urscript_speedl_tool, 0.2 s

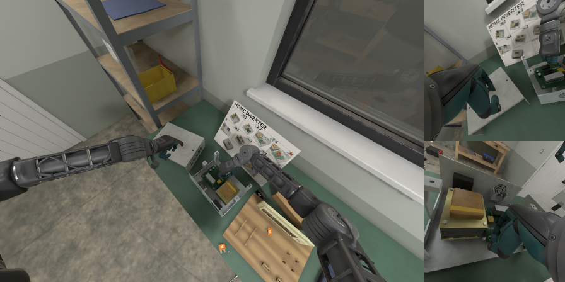R 81 783 244, 3 100 -8, -98 1 -17, 0, tips 19 36 106, 19 54 108, 7 45 63, -10 43 56. L -189 597 293, -1 100 0, -52 0 -85, 6, tips 18 -32 106, 18 -62 108, 7 -43 74, -10 -40 66. Base. Head 11 59. Camera 827, 0 86 52, 100 0 0

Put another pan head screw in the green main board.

speedl(in_tool([-0.002, 0.003, 0.012, 0.00, 0.00, 0.00]), a=5) # right
rq_move(255) # right
set_thumb([0.000, 0.000, 0.000]) # right
set_index([0.000, 0.000, 0.000]) # right
set_middle([0.000, 0.000, 0.000]) # right
set_ring([0.000, 0.000, 0.000]) # right
speedl(in_tool([0.000, 0.000, 0.000, 0.00, 0.00, 0.00]), a=5) # left
rq_move(239) # left
set_thumb([0.000, 0.000, 0.000]) # left
set_index([0.000, 0.000, 0.000]) # left
set_middle([0.000, 0.000, 0.000]) # left
set_ring([0.000, 0.000, 0.000]) # left
set_base([0.000, 0.000, 0.00])
set_head([0.00, 0.00])
